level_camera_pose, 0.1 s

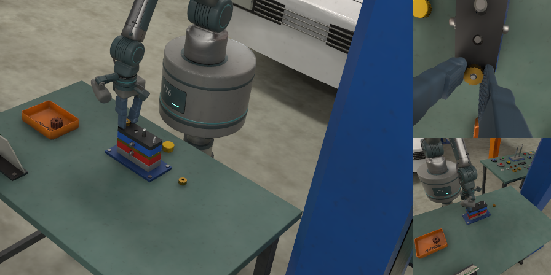R -129 1050 1580, 0 100 0, -76 0 -65, 23. Base. Camera 1170, 7 56 83, 99 -12 0
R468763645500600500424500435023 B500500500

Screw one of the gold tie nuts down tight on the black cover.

R467763645500600500412500453000
